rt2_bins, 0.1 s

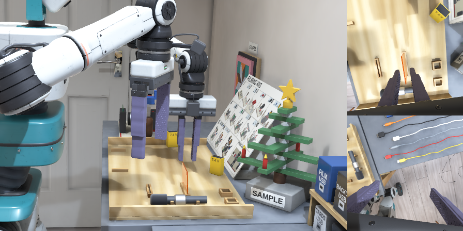R 330 -389 253, 0 0 -100, -42 -91 0, 128. L 470 -70 116, -1 1 -100, 100 -2 -1, 25. Base. Camera 219 -1315 535, 16 96 -24, 99 -15 5

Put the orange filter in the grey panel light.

0 128 128 128 128 128 128 0 129 128 128 128 128 128 206 128 128 128
